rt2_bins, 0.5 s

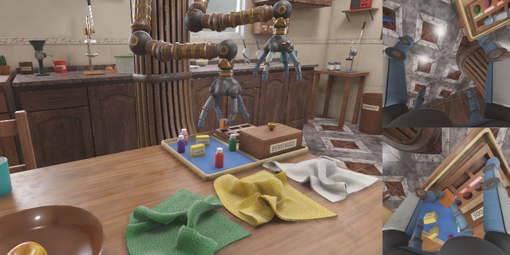R 523 -230 81, 0 0 -100, 96 -28 0, 25, tips 0 -22 179, 124 0 174, 0 23 178, -116 0 176. L 580 92 242, 0 0 -100, 0 -100 0, 195, tips 0 110 179, 110 0 179, 0 -110 179, -110 0 179. Base. Camera 1151 -1104 389, -65 70 -30, 73 68 0

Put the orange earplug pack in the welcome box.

0 128 128 125 128 127 128 241 128 128 128 128 128 128 128 128 128 128 128 128 128 128 128 128 128 128 0 128 128 128 128 128 128 128 128 128 128 128 128 128 128 128
